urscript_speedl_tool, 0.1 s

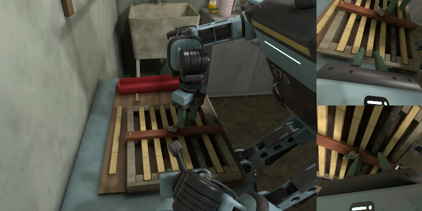R 92 455 571, 0 100 1, 72 0 69, 49. L 45 485 380, -9 64 77, 99 0 12, 31. Base. Camera 539, -1 57 82, 100 1 0

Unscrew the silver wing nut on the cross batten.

speedl(in_tool([0.095, -0.038, 0.000, 0.03, 0.02, 0.66]), a=5) # right
rq_move(141) # right
speedl(in_tool([0.000, 0.000, 0.000, 0.00, 0.00, 0.00]), a=5) # left
rq_move(183) # left
set_base([0.000, 0.000, 0.00])
